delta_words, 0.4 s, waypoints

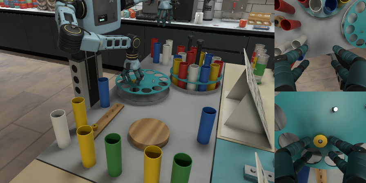R -24 506 993, 0 100 0, 88 0 -48, 37, tips 19 -27 131, 19 27 131, -19 26 131, -19 -26 131. L 170 262 1321, 0 100 0, -61 0 -79, 50, tips 19 33 131, 19 -33 131, -19 -33 131, -19 33 131. Base. Camera 593, 0 50 87, 100 0 0

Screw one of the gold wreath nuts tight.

R right 12 near 2 ccw 40 close 1t500500500i500500500m500500500r500500500 L right 0 open 1t500500500i500500500m500500499r500500500 B500500500
